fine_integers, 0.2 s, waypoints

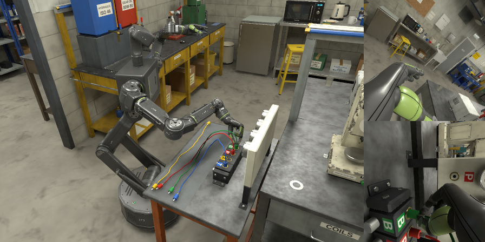R 610 -239 107, 10 -68 -72, 99 14 1, 0, tips 15 38 124, 17 57 125, 7 45 63, -10 43 56, -22 42 51. L 353 387 525, 97 -14 -21, -14 -99 1, 96, tips 15 12 123, 21 -106 124, 4 -106 125, -13 -107 122, -28 -104 102. Base. Camera 570 -1361 947, -18 82 -54, 98 20 -3
61013,-23918,10721,16339,18723,-6503,0,1506,3845,12365,1704,5688,12520,663,4465,6309,-992,4306,5610,-2203,4191,5120,35309,38717,52477,23691,-1586,19159,9600,1501,1197,12309,2111,-10564,12424,399,-10618,12530,-1256,-10691,12154,-2816,-10436,10223,0,0,0

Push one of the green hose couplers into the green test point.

61150,-23874,11019,16329,18750,-6626,0,1506,4845,12065,1705,4888,12220,657,4466,6351,-998,4316,5575,-2168,4200,5136,35348,38763,52473,23679,-1586,19180,9600,1500,1195,12310,2112,-10563,12425,399,-10616,12531,-1257,-10692,12153,-2816,-10435,10223,-7,-8,1
